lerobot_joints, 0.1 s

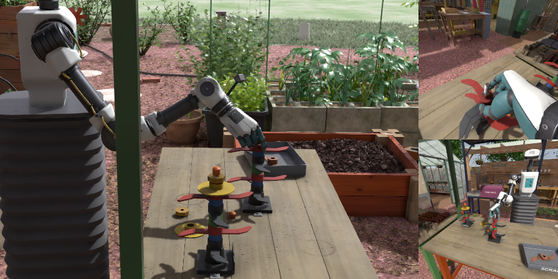R joints 29 11 91 -12 -79 72, 605 -362 197, 46 21 -86, 41 -91 0, 23, tips 16 21 125, 16 73 125, 6 45 62, -10 43 56, -22 41 51. Torso joints 448. Base. Camera 194 -2081 788, 15 94 -31, 99 -15 1
{"j1.pos": 29.3, "j2.pos": 11.5, "j3.pos": 90.7, "j4.pos": -11.7, "j5.pos": -79.2, "j6.pos": 72.1, "grip.pos": 23, "thumb_x.pos": 15.8, "thumb_y.pos": 21.4, "thumb_z.pos": 124.5, "index_x.pos": 16.0, "index_y.pos": 72.7, "index_z.pos": 125.3, "middle_x.pos": 6.2, "middle_y.pos": 45.1, "middle_z.pos": 62.2, "ring_x.pos": -10.2, "ring_y.pos": 43.3, "ring_z.pos": 55.7, "little_x.pos": -21.9, "little_y.pos": 41.3, "little_z.pos": 50.9, "t1.pos": 448.4, "forward.pos": 0.0, "left.pos": 0.0, "turn_left.pos": 0.0}

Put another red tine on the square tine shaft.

{"j1.pos": 29.3, "j2.pos": 11.4, "j3.pos": 90.7, "j4.pos": -11.7, "j5.pos": -79.2, "j6.pos": 72.0, "grip.pos": 34, "thumb_x.pos": 15.3, "thumb_y.pos": 13.8, "thumb_z.pos": 124.5, "index_x.pos": 15.4, "index_y.pos": 79.3, "index_z.pos": 125.4, "middle_x.pos": 6.2, "middle_y.pos": 43.6, "middle_z.pos": 68.2, "ring_x.pos": -10.2, "ring_y.pos": 41.8, "ring_z.pos": 59.2, "little_x.pos": -21.9, "little_y.pos": 40.8, "little_z.pos": 53.9, "t1.pos": 448.4, "forward.pos": 0.0, "left.pos": 0.0, "turn_left.pos": 0.0}
